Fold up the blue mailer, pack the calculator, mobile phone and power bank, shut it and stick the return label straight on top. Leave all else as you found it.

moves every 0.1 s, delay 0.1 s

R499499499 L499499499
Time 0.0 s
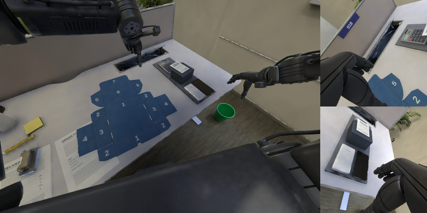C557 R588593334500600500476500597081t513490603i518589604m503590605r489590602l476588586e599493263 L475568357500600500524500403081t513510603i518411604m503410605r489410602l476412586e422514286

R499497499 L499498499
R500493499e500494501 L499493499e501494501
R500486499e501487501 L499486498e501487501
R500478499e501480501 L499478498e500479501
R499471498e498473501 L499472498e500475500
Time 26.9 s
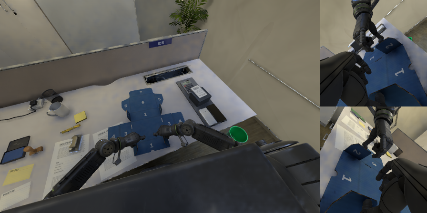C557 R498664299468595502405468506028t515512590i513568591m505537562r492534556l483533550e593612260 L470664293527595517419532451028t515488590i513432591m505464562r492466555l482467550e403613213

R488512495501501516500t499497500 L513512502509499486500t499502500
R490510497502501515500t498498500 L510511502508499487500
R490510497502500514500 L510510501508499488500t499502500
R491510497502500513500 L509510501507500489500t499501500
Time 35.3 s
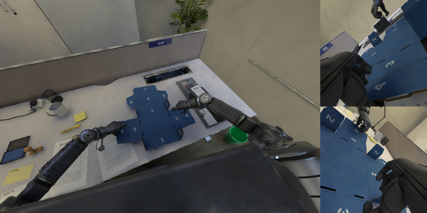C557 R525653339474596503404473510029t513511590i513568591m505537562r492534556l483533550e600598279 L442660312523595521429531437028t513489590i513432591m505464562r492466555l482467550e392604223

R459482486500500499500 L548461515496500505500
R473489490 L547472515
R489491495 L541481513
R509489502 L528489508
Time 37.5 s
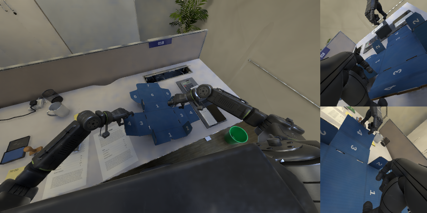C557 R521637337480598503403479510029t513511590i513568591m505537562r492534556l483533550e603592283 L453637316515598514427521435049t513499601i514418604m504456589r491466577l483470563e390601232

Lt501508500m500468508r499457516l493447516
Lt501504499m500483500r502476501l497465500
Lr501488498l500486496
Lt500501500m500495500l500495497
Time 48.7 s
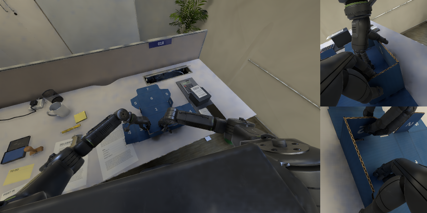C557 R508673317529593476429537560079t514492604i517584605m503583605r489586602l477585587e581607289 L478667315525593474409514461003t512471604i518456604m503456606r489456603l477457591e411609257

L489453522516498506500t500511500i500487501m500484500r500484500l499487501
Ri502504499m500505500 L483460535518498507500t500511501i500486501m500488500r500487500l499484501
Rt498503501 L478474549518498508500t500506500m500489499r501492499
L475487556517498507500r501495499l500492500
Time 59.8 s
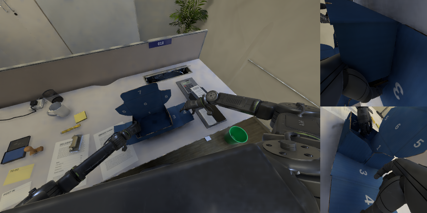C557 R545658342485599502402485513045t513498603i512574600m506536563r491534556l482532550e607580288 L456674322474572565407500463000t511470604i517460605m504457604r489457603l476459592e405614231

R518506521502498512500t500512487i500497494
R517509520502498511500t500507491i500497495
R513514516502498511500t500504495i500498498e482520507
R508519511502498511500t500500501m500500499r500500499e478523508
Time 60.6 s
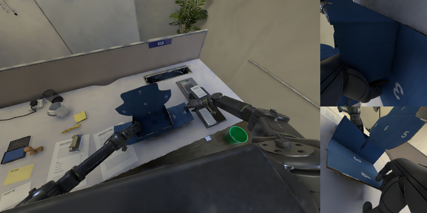C557 R548667350463593503408463508027t512511591i513566591m505536562r492534555l482533550e596593290 L456675322474572565407500463000t511470604i517460605m504457604r489457603l476459592e405614231

R472505491i500502500 L497507501
R471502490500500500500 L499505501
R475500491t500499500 L501504501502498501500
L505503502502497501500
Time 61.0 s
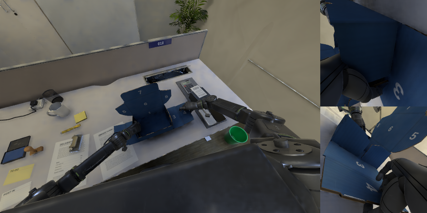C557 R540669347463593503408463508028t512511590i513568591m505536562r492534556l482533550e596594289 L457674322474572565407500463000t511471604i517460605m504457604r489457603l476459592e406615231

L508503503
Rt501500500 L510503504501496500500
R497500499 L511504505502496500500
L510505506502496500500
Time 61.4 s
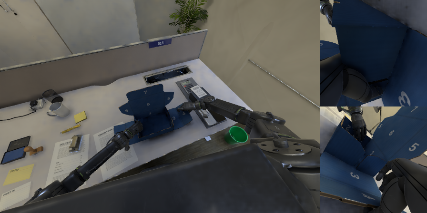C557 R538668346463593503408463508028t513511590i513568591m505536562r492534556l482533550e596594289 L460674323472572563408500460000t512469604i517459605m504457604r489458602l477458592e410617230

Rt501500500 L508506506502496501500
L505508506t501486495i499510496l500501499
L502508504
hold
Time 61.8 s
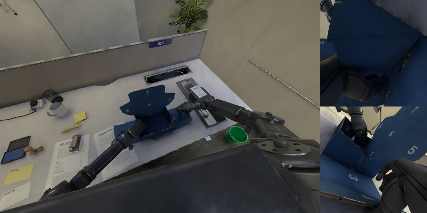C557 R538669346463593503408462508029t513511591i513568591m505536562r492534556l482533550e596595289 L463674325470571563410500457000t512468604i517457606m504457604r489459602l477459591e414619231

L498507502
hold
Lt503486495i500510496
L497507501
R498498499
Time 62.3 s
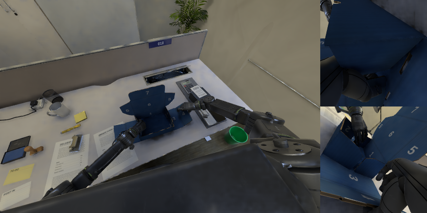C557 R538669346463593503408462508029t513511591i513568591m505536562r492534556l482533550e596595289 L464674325470571564410500457000t512468604i519457606m504457604r490459602l477460591e415620231

R490489495
R481478490
R471469485500500497500
R464465483500500494500
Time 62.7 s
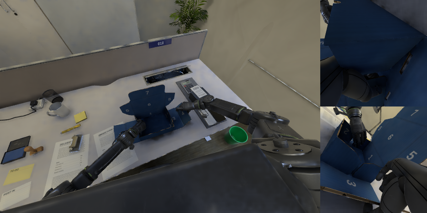C557 R533663344464593503407463508029t512511591i513568591m505536562r492534556l482533550e599591288 L463674325470571564410501457000t512468604i520457606m504457604r490459602l477460591e415620231

R459467482499500493500
R457472482499500492500
R456480483499500494500
R459487485499501496500t505503499
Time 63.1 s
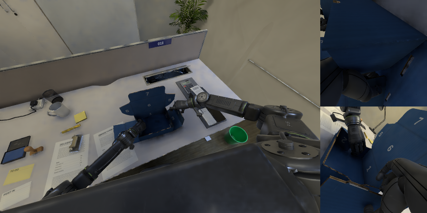C557 R521653339473596503404473508032t509508591i513568591m505536562r491535557l482533550e601584292 L463675325470571564410500457000t512468604i520457606m504457604r490460602l477460591e415620231

R471491489t506505499
R486489494t506507498r500499498
R507481501
R525473506t504509496
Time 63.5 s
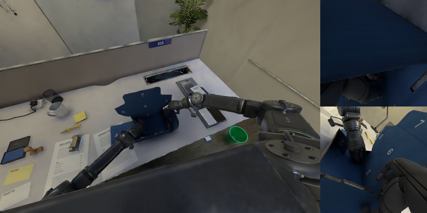C557 R516649336474597503404474509031t514509592i513568591m505536562r492534555l482533550e602582293 L463675326469571564410500456003t509473605i519458606m504458604r490460601l477460591e415620230

R537467510
R542467510t500504497r500500501
R532476508t498499500
R518487504t497496501
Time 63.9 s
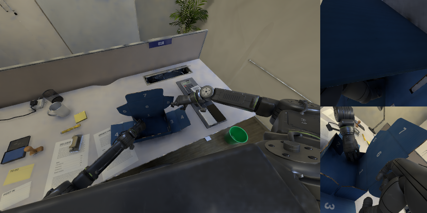C557 R528639339474596503404474509024t516516589i513568591m505536562r492533555l482533550e609575289 L463675325469571564410500456002t509472605i520458606m504458604r490460601l477460591e415620230

hold
Rt498497501
hold
hold
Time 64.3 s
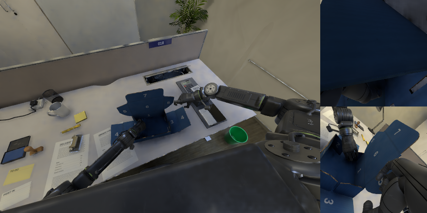C557 R530638340474596503404474509028t513512590i513568591m505536562r492533556l482533550e610574288 L463675325469571564410500456002t509472605i520458606m504458604r490460601l477460591e416620230

Rt500499500
hold
R500500499
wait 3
R500500500t500500501i500501501
Rt501497505i500505507m499501508r500500502
Rt502491511i501513512m499508525r500500517l501498510
Rt500483512i502518511m498532539r498518540l499506530
Rt497483508i504516506m499545535r498543545l496532540
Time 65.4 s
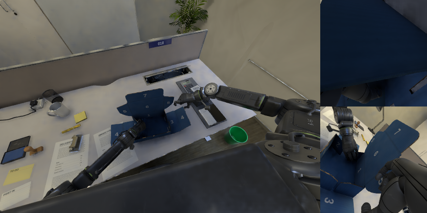C557 R530638340474596503404474509040t515506598i513577601m504539579r492532565l483531556e610574288 L463675325469571564410500456002t509472605i520458606m504458604r490460601l477460591e416620230

Rt499487502i502510500m499541518r497554529l493554526
Rt500494500i503501501m500524504r500542508l493547508
Rt500498499i502500500m500514499r500520499l498524496
Rt500499500r501508499l500509496
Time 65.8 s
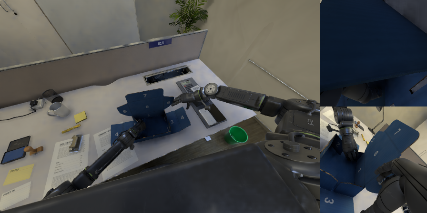C557 R530638340474596503404474509081t513490603i517590604m504584606r489585603l475581589e610574288 L463675325469571564410500456002t509472605i520458606m504458604r490460601l477460591e416620230

Rl501505497
Rm500501500
Lt506482494i497510496l500499500
hold
hold
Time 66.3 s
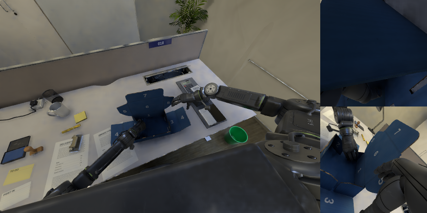C557 R530638340474596503404474509081t513489603i518590604m504590605r490590603l477586587e610574288 L463675325469571563410500456002t509472605i518457606m504458604r490460601l477459591e416620230

R514508499503501503500t500503501i500493502m500497500r500497500l500497502 L496503499500501500500
R528516498506502506500t500508501i500487501m500491500r500492500l500492504 L494503498500502500500
R540523498508503509500t500511501i500484501m500488500r500489500l500489504e512503479 L491502497501503500500
R543525498509504510500t500512500i500488500m500488500r500490499l500490503e510506478 L490502496501504501500
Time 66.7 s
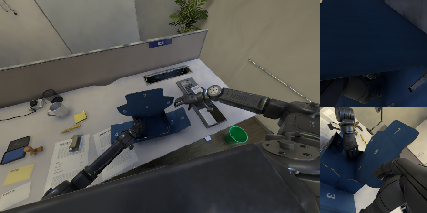C557 R537642339468595507406468509071t513496605i518577605m504582605r490583603l477579590e612575284 L462675325470571563410500457001t510471604i518457606m504458604r490460601l477459591e414619231

R544526499509504510500t500512500i500495500m500489500r500490500l500497501e507512477 L489503496501505501500
R543526499509504509500t500505500i500497500m500495500r500496500l500498500e504519476 L489503496501505501500
R543526499509504509500i500499500m500499500r499495500e500526475 L488503496501505500500t504485495
R541528499509504510500t500506500i500496500m500499500e494532476 L488504496
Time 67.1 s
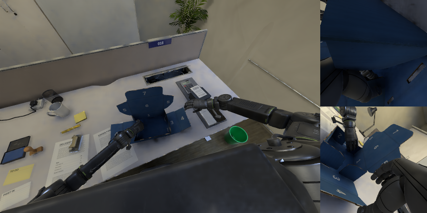C557 R551650340458589518411456509054t513505605i518571605m504573605r490574602l477573592e613580276 L460674324473572564408500461000t511469604i518457606m504458604r490460602l477459591e408616232

R535533498509504510500t499502500i500499500m500498500r500499500e486541478 L490505497502503500500
R526540497509504509500t500505500i500497500r500498500e477548481
R511545495507504507500t500499500i500501500e469551486
R498545494505503505500e465548491
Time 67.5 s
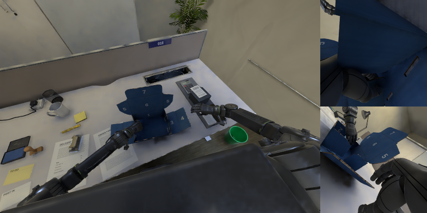C557 R560662340450582528417445508048t513509605i518569605m504571605r489571602l477573591e607595270 L459673323475573564407500463000t511469604i518457606m504457604r490459602l477459591e406615233

R492533495503502503500
hold
hold
hold
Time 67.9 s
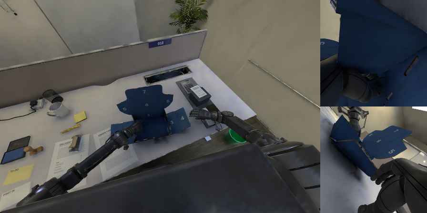C557 R559671339448579531418443508050t513508605i518570605m504571605r489571602l477573591e600603269 L459673323475573564407500464000t511469604i518457606m504457604r490459602l477459591e406615233

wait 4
R498499500
R497498500
hold
R498499499
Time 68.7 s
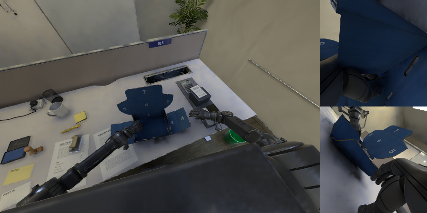C557 R558671339448579531418443508050t513508605i518570605m504571605r489571602l477573591e600603269 L459673323475573564407500464000t511469604i518457606m504457604r490459602l477459591e405614233

hold
hold
R488499493500500501500e498505490 L497507501
R476497487500500502500e496510481 L498507501
R469486486501500504500e499509477 L499507502
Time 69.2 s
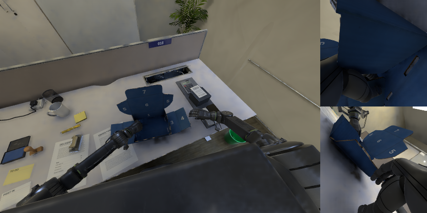C557 R557671338447579531419443508050t513508605i518570605m504571605r489571602l477573591e600604266 L459673323475573564407500464000t511469604i518457606m504457604r490459602l477459591e406615233

R467474489501499505500 L499507502
R467466492501497504500 L499507502
R466464493500495502500
R464466493500494501500
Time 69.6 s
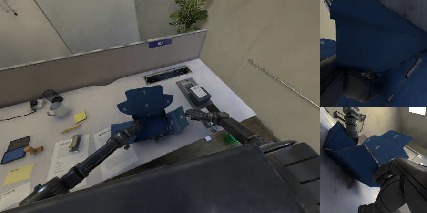C557 R546663335444577531421439507050t513508605i518570605m504571605r489571602l477573591e602604261 L460674324475573564407500463000t511469604i518457606m504458604r490460602l477459591e407615233

R462469493500494501500
R460474492500494501500
R458479492500493501500e500497509
R457484492500493500500
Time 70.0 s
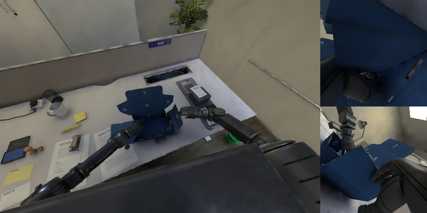C557 R534653332441576527421439501050t513508605i518570605m504570605r489571602l477573591e604602262 L460674324475572564407500463000t511469604i518457606m504458604r490460602l477459591e407615233

R458488492500494500500
R469493493500496500500i500502500
hold
hold
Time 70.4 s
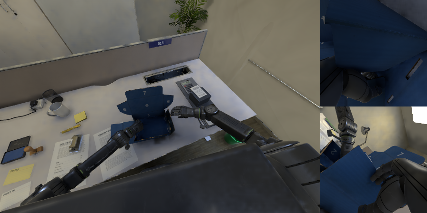C557 R522650330440576523421439497050t513508605i518569605m504571605r489571602l477573591e602603265 L460674324475572564407500463000t511469604i518457606m504458604r490460602l477459591e407616233

Ri500503500
hold
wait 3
R498501500
hold
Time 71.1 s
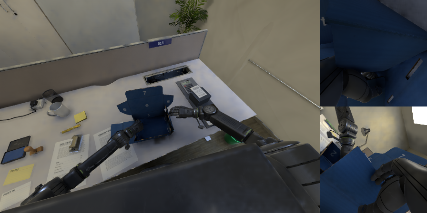C557 R521649329439576523421438496050t513508605i518571605m504571605r489571602l477573591e602603265 L460674324475572564407500463000t511469604i518457606m504458604r490460602l477459591e407616233

hold
R499500500
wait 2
R489501498500498500500i500501501 Lt503477490i498514493m500503498r500502499
R479503496500496500500 L497507501t505469484i498519491m500505497r501503499
R474508495500494500500 Lt505469483i497520490
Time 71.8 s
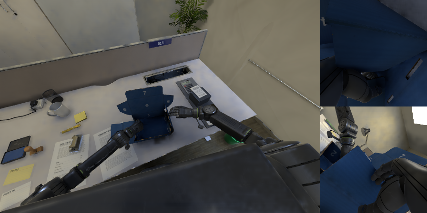C557 R520650329439576522421438495051t513508605i518572606m504571605r489571602l477573591e601604266 L460674324475572564407500463000t511468604i519457606m504458603r490460601l477459591e407616233

R475513496500494500500i500499500 L498507501
R479518497500493500500 Li497522489
R483521498500492500500t500502500i500501499m500498500r500499500l500499500 Lt504471484
R486523499500491499500i500498499e480510515
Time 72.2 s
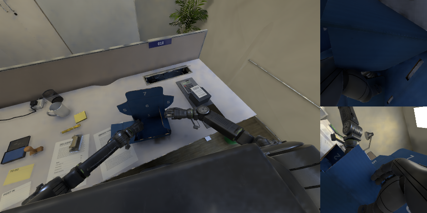C557 R512654328437576518422438490051t513508605i517573606m504571605r489571602l477573591e594608269 L461674325474572564407500463000t512467603i518456606m504458603r490461602l477459591e408616234

R489523500500491497500e482507516
R492518500501494493500i501498500e491501515
R494512500502496489500t500506500i501496501m500498500
R495508500503498485500t500511499i500495501m500497500
